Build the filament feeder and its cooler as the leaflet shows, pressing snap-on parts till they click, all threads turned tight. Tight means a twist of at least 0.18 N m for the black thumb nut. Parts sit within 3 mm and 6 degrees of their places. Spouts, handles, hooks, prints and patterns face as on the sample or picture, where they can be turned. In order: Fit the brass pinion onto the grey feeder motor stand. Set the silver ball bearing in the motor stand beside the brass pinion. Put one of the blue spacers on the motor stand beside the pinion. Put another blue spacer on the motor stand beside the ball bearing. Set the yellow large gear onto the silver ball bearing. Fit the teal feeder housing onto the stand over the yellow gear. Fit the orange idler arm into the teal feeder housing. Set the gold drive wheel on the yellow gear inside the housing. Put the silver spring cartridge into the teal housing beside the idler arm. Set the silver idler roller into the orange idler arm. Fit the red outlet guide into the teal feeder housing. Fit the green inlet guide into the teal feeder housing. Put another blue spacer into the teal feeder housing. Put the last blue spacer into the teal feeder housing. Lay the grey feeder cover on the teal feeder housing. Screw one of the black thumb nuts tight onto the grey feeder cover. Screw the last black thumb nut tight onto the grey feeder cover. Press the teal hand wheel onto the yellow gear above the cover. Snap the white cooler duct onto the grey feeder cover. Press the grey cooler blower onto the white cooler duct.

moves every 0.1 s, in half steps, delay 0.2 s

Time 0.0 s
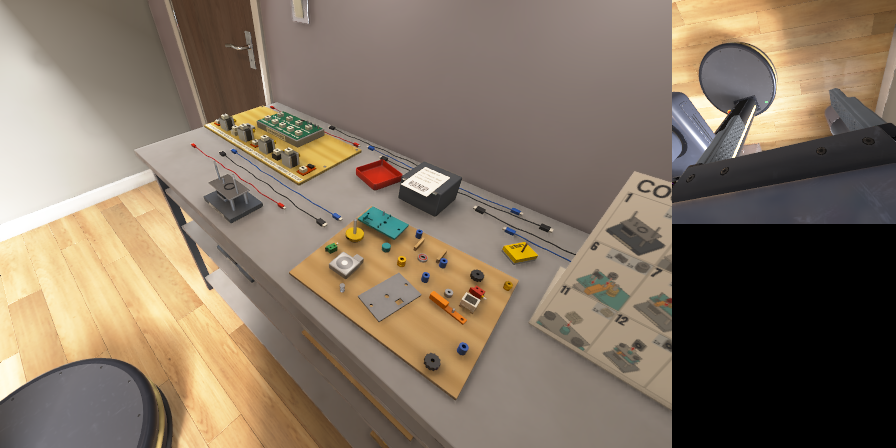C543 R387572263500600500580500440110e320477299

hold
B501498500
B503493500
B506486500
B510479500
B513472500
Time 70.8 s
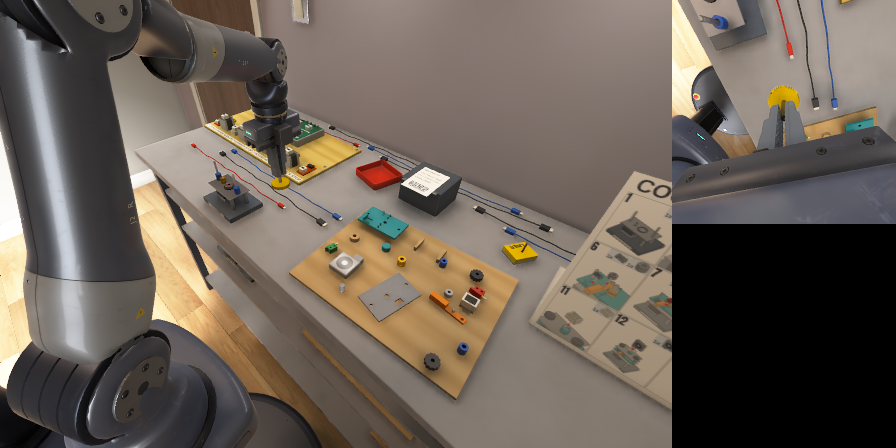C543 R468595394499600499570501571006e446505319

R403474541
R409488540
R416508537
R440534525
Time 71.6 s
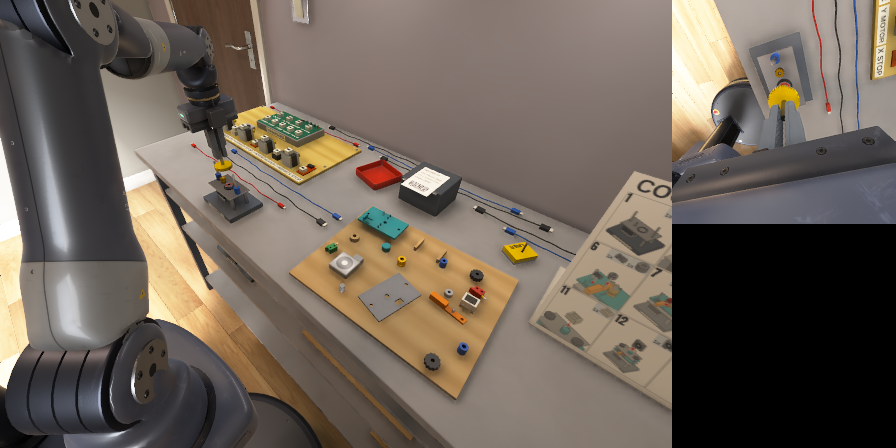C543 R434596410500600499571501571006e435510330

hold
R500500498
hold
hold
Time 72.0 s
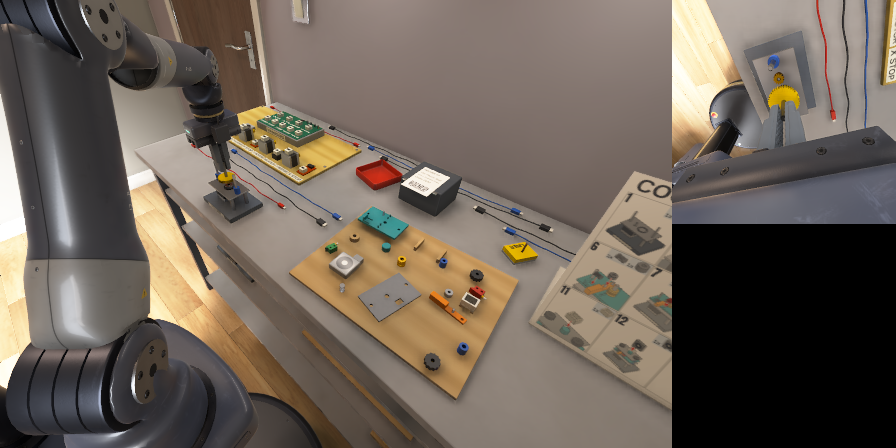C543 R434603410499600499571501571006e435511332

hold
hold
R503496496
hold
R503498496
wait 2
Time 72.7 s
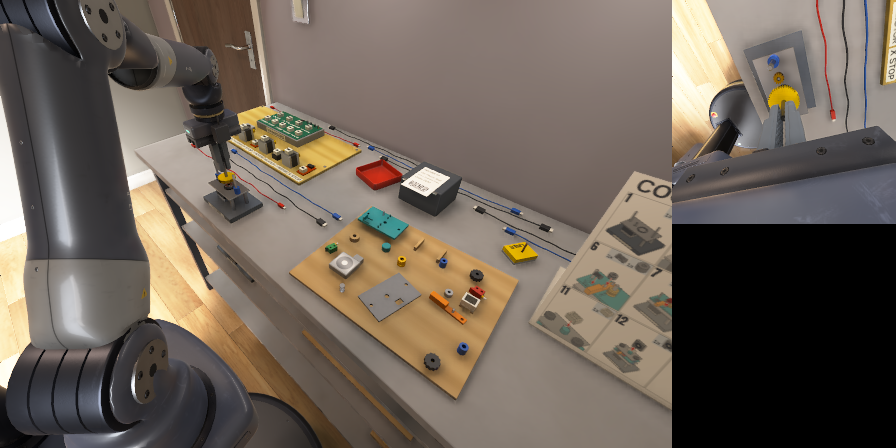C543 R434603410499600499571501571006e435511332

R500506498502500500500
R500516498
R502518498
R502514498
R500512498
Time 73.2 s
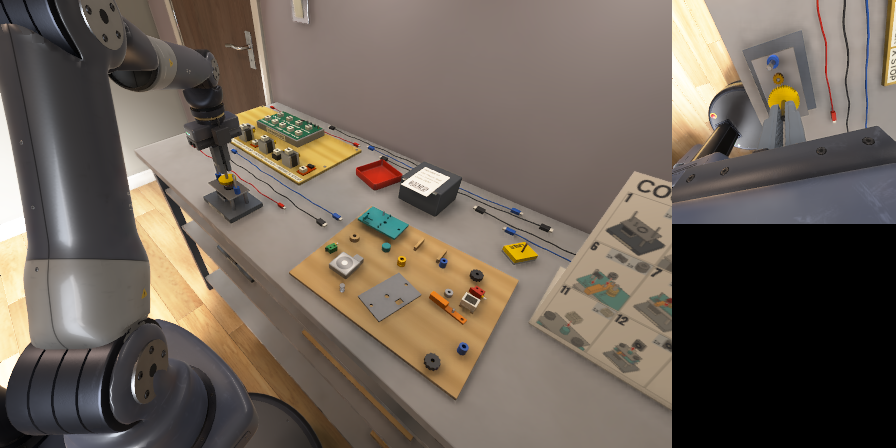C543 R434605410499600500571501571006e435512332

R500514498
hold
hold
R500504498
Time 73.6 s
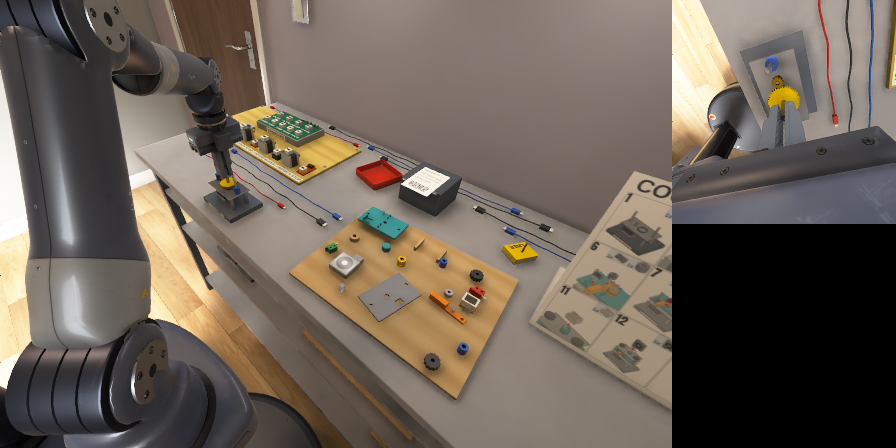C543 R434607410499600500571501571006e435512333

R500500498500500500510
R500498498500500500507
hold
hold
R502496498
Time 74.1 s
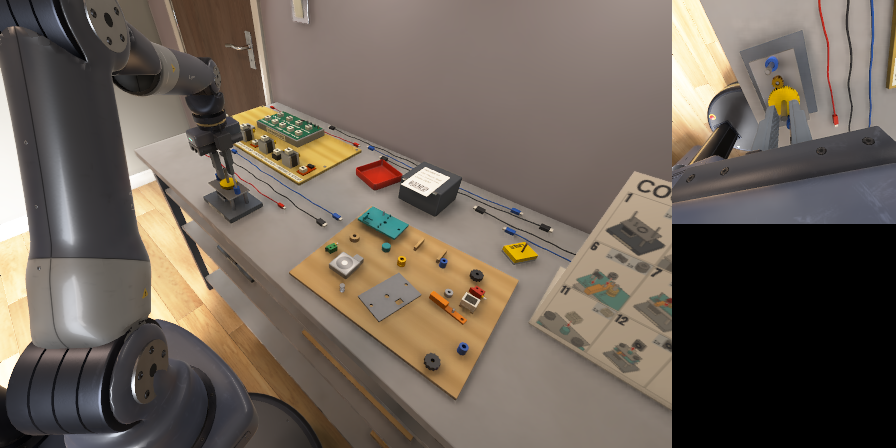C543 R434607410499600500571501571013e435512333

R503486496
R503472496
R503448496
R511432494
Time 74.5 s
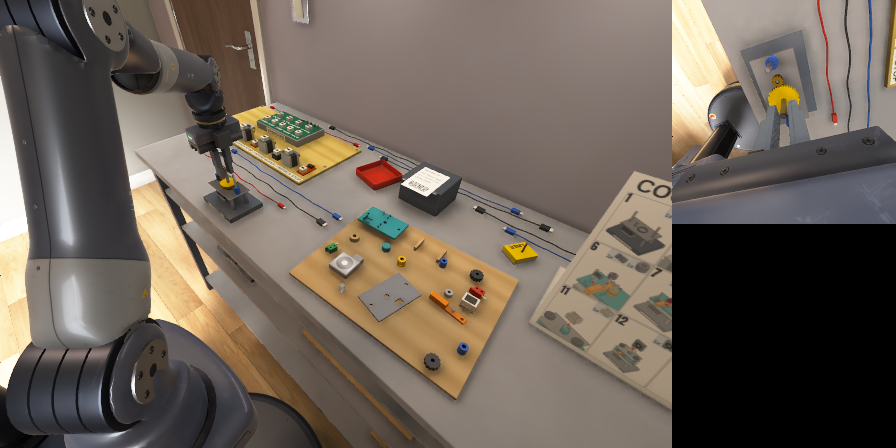C543 R434605410499600500571501571013e435512333

R548454485
R584488477500498500500
R601510472
R601518472500498500500
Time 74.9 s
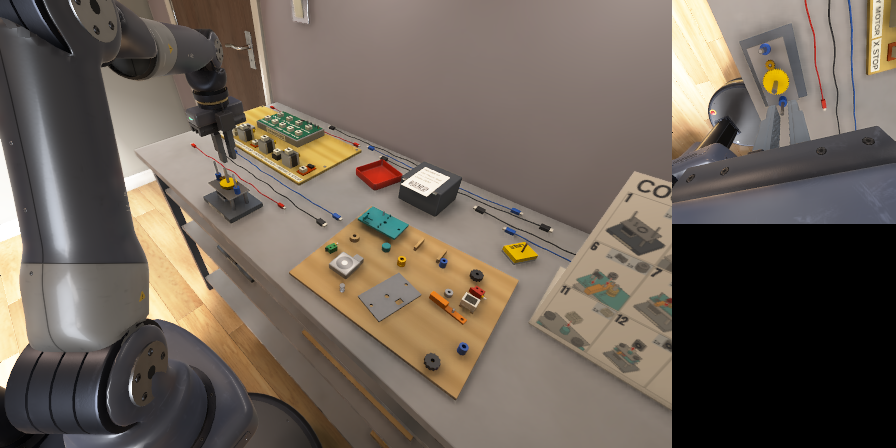C543 R441595408499600500571501571013e436509328

R599522474
R601524474500498500540
R599524472500498500540
R599524472500498498540
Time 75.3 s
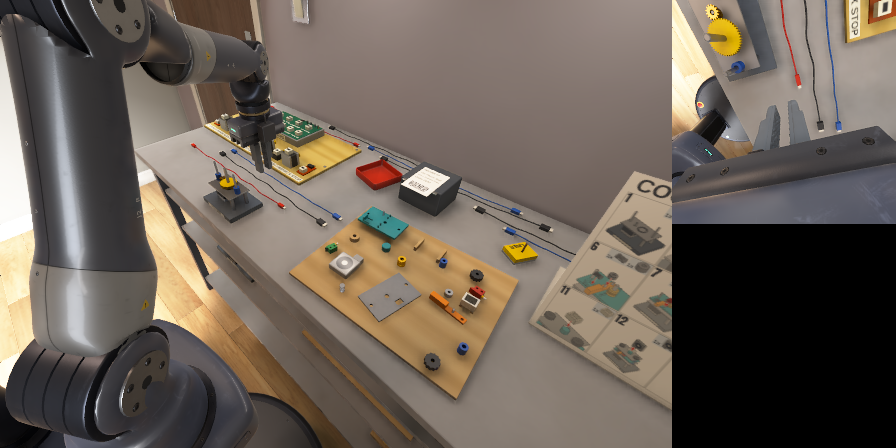C543 R463599402499600500569501572013e445508326

R597524474500498498540
R599526474500498498540
R599528474
R599528472
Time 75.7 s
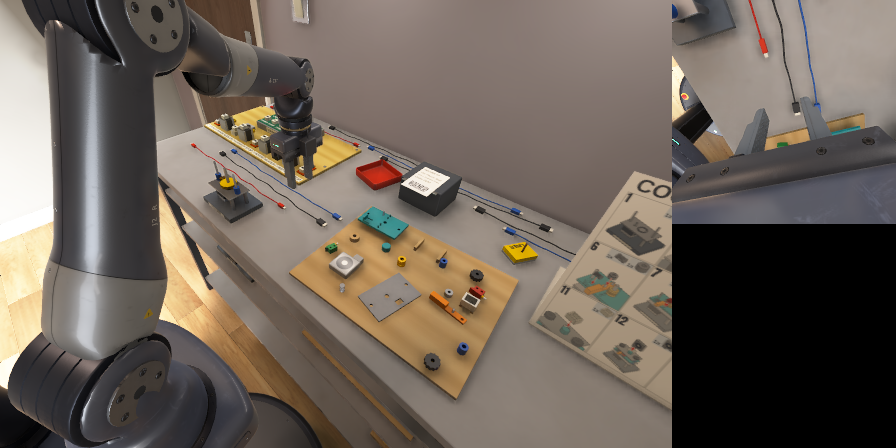C543 R485605396499600500568501573047e453510326

R597526474500498500500
R597526474
R597528474
R592526475
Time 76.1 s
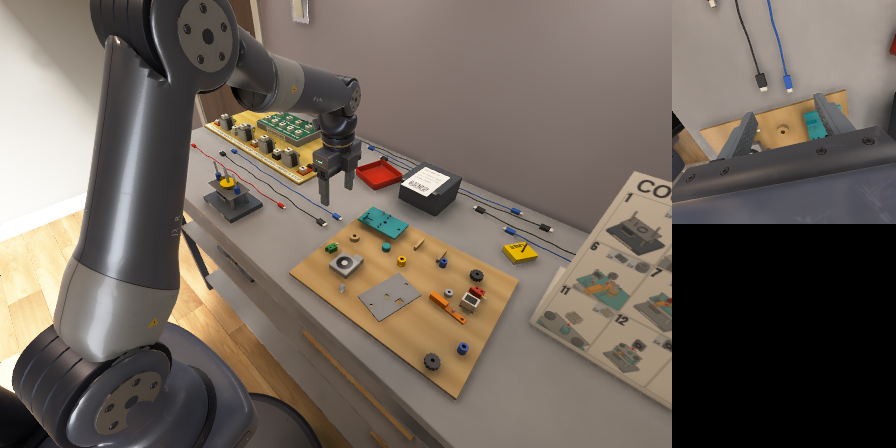C543 R506612391499600500567501574074e464514327

R582524477500498498500
R565518482
R549512487
R535510488
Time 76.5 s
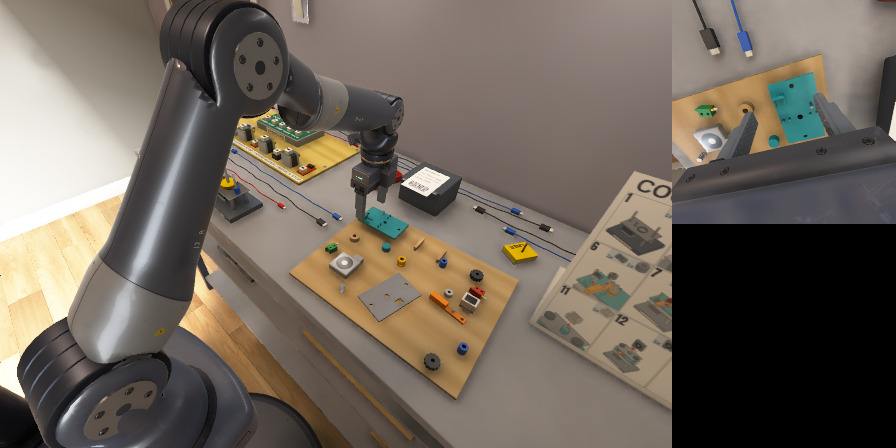C543 R526617385499600500567501575074e475520328

R518504493
R505500497
hold
hold
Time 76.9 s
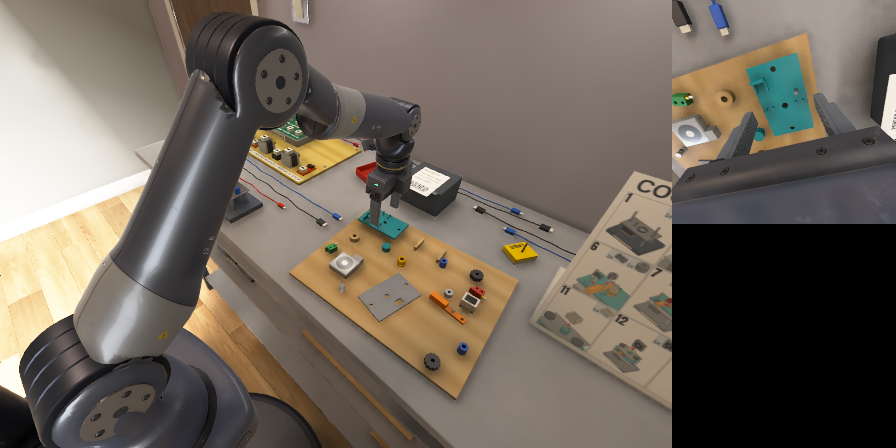C543 R532619384499600500567501575074e480523329

hold
hold
R498498500
hold
R498498500
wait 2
R498514498
R498530498498498500500
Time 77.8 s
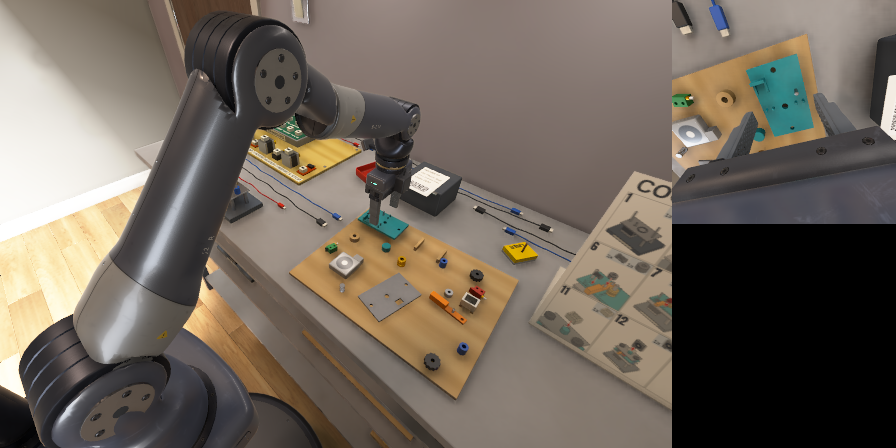C543 R532619384499600500567501575074e480523329

R500532498
R500524498
R498514498
hold
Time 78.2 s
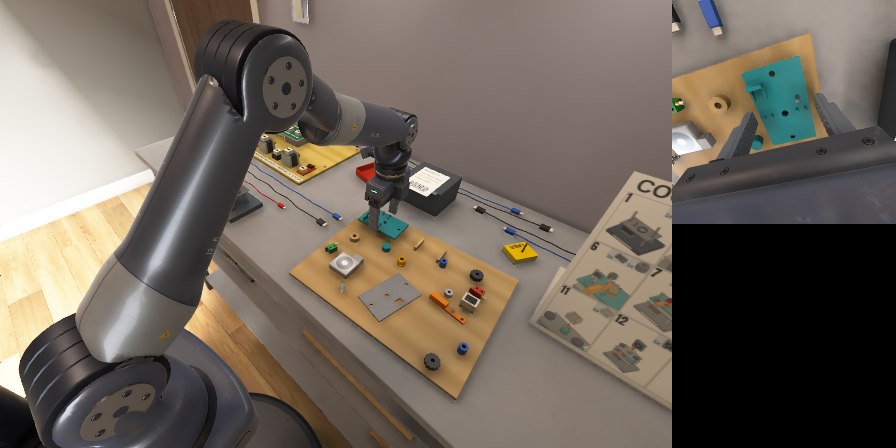C543 R532625384499600499566501575074e481525330

hold
hold
R500498498500500500483
hold
hold
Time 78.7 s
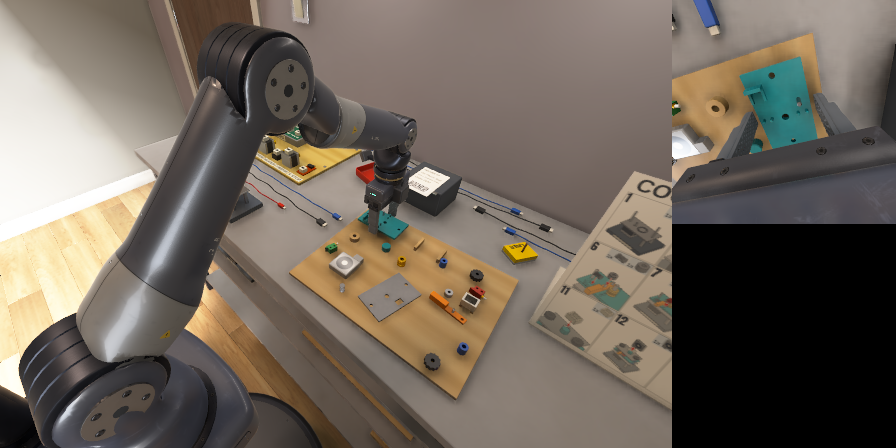C543 R532626384499600499566501575074e481526331

R498498498
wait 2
R496492499
R490482500
R470470507
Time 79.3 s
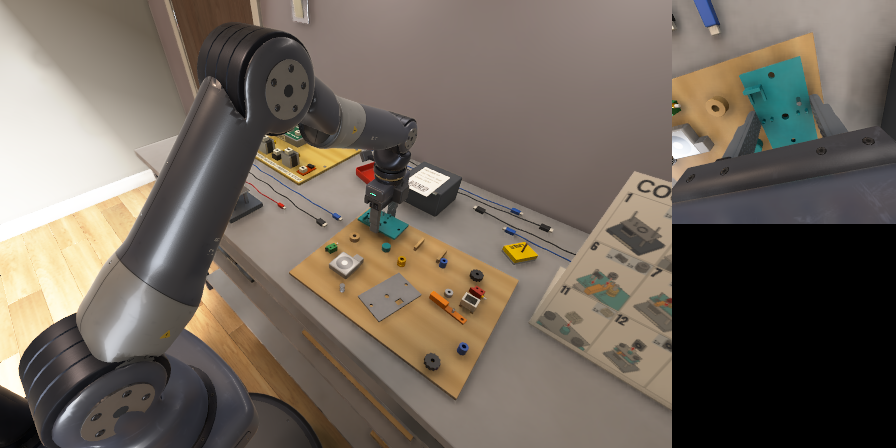C543 R532626384499600499566501575063e481526331

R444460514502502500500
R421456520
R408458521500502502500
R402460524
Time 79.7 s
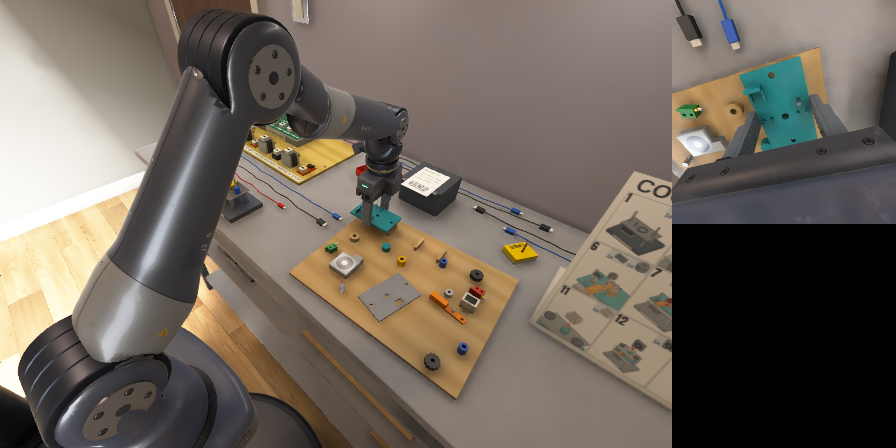C543 R525621386499600500566501575063e476521329

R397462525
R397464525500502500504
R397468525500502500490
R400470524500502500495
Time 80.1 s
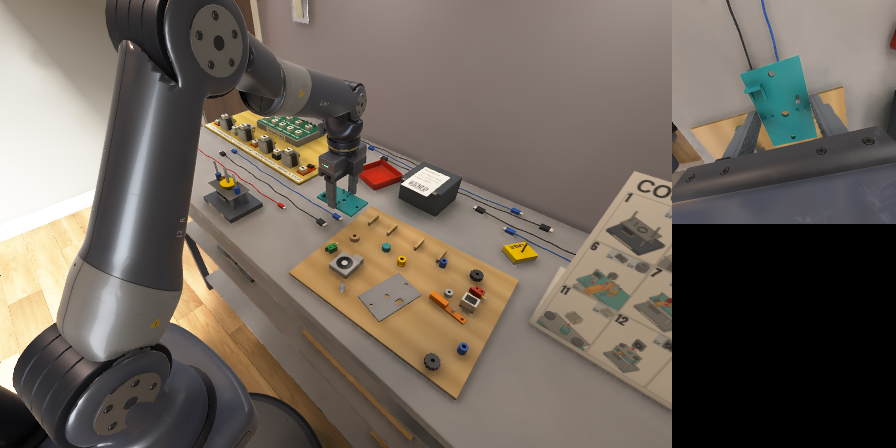C543 R504612392499600499567501574064e464514328

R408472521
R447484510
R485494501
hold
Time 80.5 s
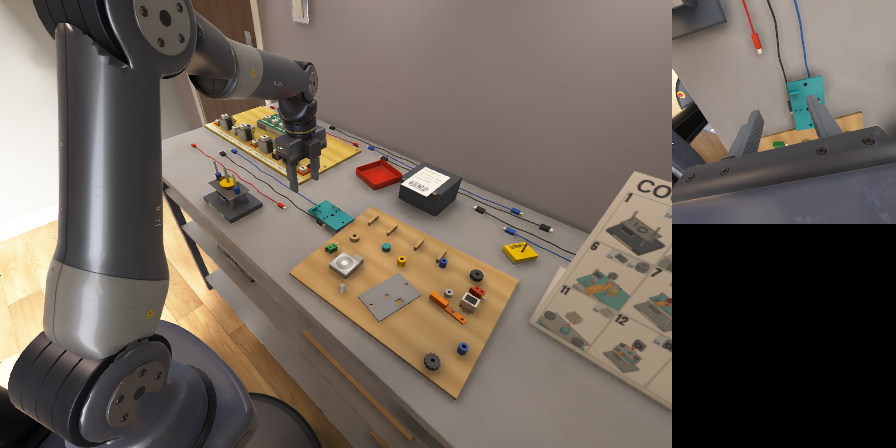C543 R482605398500600499568501573057e453510327

R500500498500500500517
R507504495
R516510493500502500500
R533522488
